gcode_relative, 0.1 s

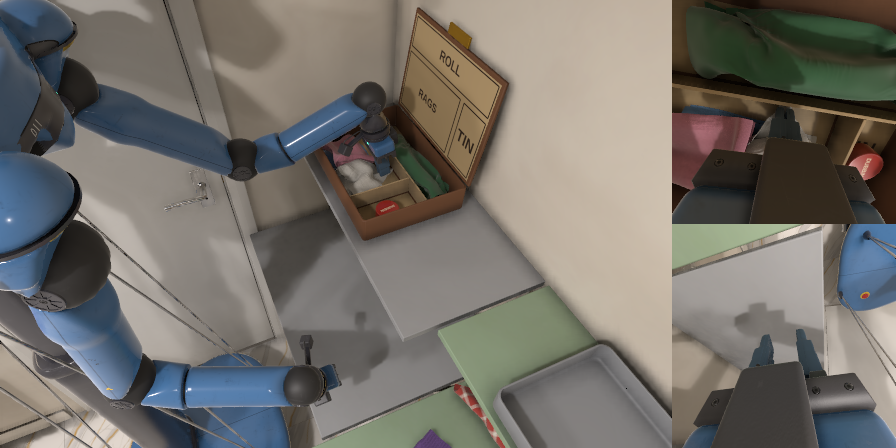R 384 -232 122, 28 33 -90, -96 10 -26, 35. L 691 122 391, 18 0 -98, 0 -100 0, 2. Base. Camera 303 -669 1196, 20 63 -75, 93 -36 -5

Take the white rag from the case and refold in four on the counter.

T2 G91 G1 X0.0 Y0.0 Z0.0 A0.0 B0.0 C0.0 S0.9
